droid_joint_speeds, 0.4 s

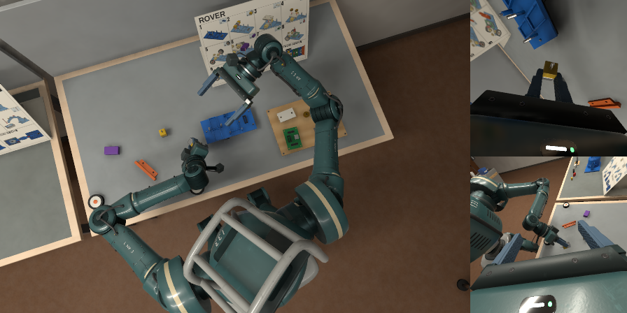R joints 72 38 -36 91 -54 89 -38, 441 -101 1188, -20 88 -43, 98 19 -6, 110. L joints 73 26 -89 123 -149 86 -49, 445 9 913, 65 -17 -74, -37 78 -51, 23. Torso joints 368. Base. Camera 167 -7 2008, 15 -9 -99, -49 -87 0

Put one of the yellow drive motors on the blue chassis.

[0.00, 0.00, 0.00, 0.00, 0.00, 0.00, 0.00, 0.00, 0.41, -0.68, -0.23, -0.51, 0.39, 0.03, -1.03, 1.00, 0.000, 0.000, 0.000, 0.000]
